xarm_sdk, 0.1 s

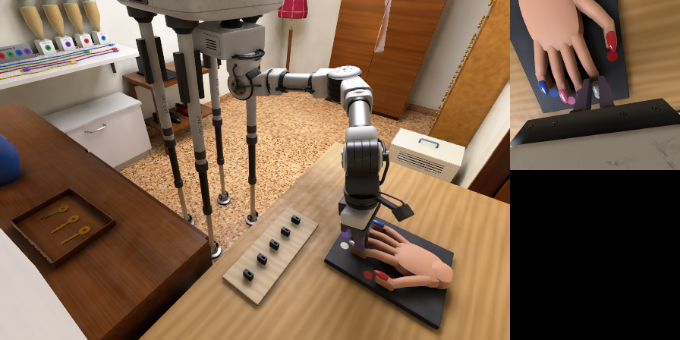R 852 -226 851, 26 2 -96, 11 -99 1, 14. Base. Camera 926 -665 1353, -54 57 -62, 72 70 2
arm.set_servo_cartesian([851.9, -225.9, 850.7, 179.7, -15.2, 6.4])
arm.set_gripper_position(106)
base.move(0.0, 0.0, 0.0)

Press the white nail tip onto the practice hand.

arm.set_servo_cartesian([851.8, -226.0, 852.7, 179.7, -15.3, 6.4])
arm.set_gripper_position(191)
base.move(-0.2, 0.1, 0.0)
